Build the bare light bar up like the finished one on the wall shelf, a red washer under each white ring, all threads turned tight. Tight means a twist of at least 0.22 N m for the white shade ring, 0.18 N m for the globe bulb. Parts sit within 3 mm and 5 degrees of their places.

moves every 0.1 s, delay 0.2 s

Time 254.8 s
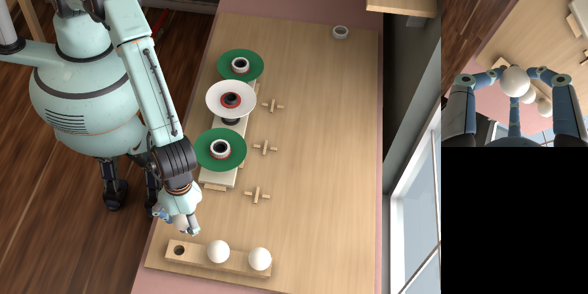C554 R481763393500600500599500514047t500469646i528516646m472516646e450651458

R517487545501453501500
R517487545500453500500
R517487545500453500500
R517488545501454500500
R517488544501454501500
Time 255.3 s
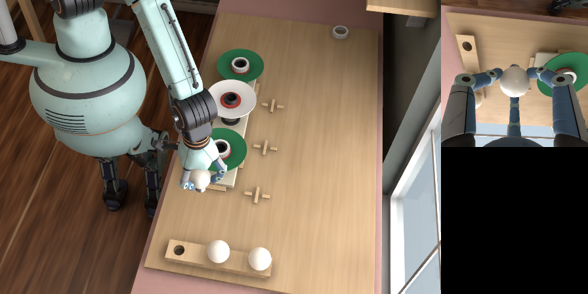C554 R489756415500600500559500581047t500469646i528516646m472516646e454638475

R517488544501454500500t500523490m529484485
R516491540501458500500
R512499532500467500500
R508506521500477500500
R504509510501489500500
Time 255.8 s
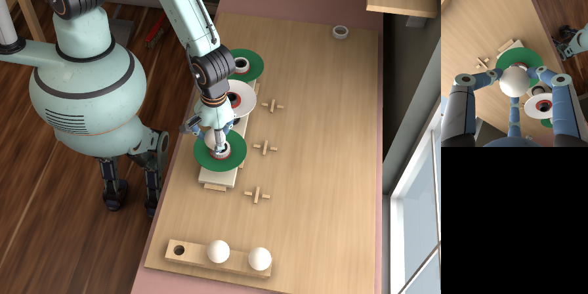C554 R498750439500600500476500597047t500469645i528516646m472516646e456629491

R501509503501497500500i470483484m529483484
hold
hold
hold
R500506499500501500500
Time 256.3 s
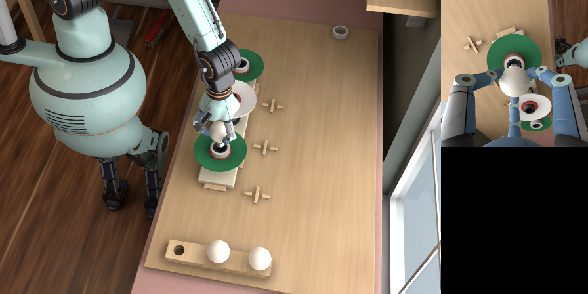C554 R501753447500600500450500586047t500469645i528516646m472516646e458630493

R501512499500502500500
R501513500
R500511500500502500500
R500507500500512500500
R500503500500526500500
